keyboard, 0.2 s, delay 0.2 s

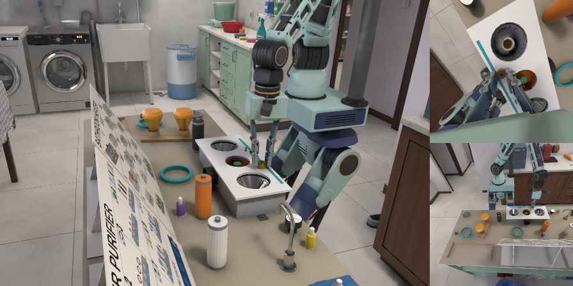R 135 442 886, 0 100 0, -99 0 -13, 22. Base. Camera 1361, 1 41 91, 100 -2 0

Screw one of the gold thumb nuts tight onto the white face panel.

> e24 x11
